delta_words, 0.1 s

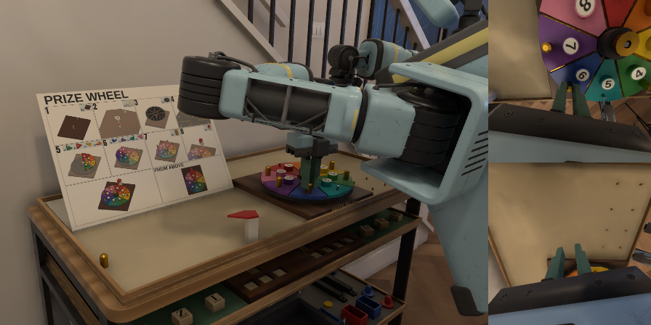R 284 268 1212, 0 100 0, 82 0 -58, 21. L 161 332 905, 0 100 0, 91 0 41, 12. Base. Camera 408, 1 30 95, 100 -2 0

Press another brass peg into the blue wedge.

R left 1 away 1 tipaway 0 L up 2 away 1 tipaway 0 close 12 B500500500
